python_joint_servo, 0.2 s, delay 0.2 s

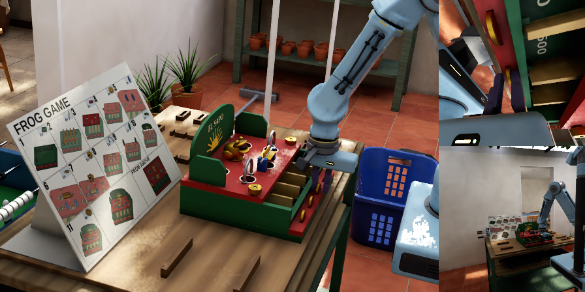R joints -50 24 -28 135 -147 -31 -81, 373 155 55, 0 0 -100, 100 -1 0, 14. Torso joints 532. Camera 147 1438 730, 31 -85 -42, -93 -36 5
arm.servo_j([-0.869, 0.411, -0.491, 2.354, -2.561, -0.533, -1.415])
arm.gripper.move(0.014)
torso.move(0.532)

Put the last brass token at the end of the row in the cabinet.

arm.servo_j([-0.910, 0.368, -0.540, 2.338, -2.599, -0.599, -1.350])
